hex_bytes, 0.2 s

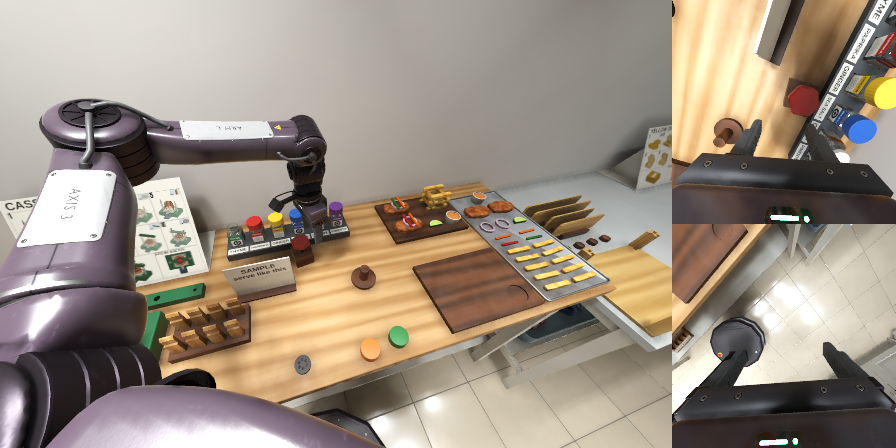R 580 350 32, 0 100 0, 94 0 -34, 110. L -70 473 449, 0 100 1, -54 -1 84, 62. Base. Head 20 44. Camera 619, 0 70 71, 100 0 0

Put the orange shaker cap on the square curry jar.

8008008008008008000008505548B67F78063956EB800800800800800
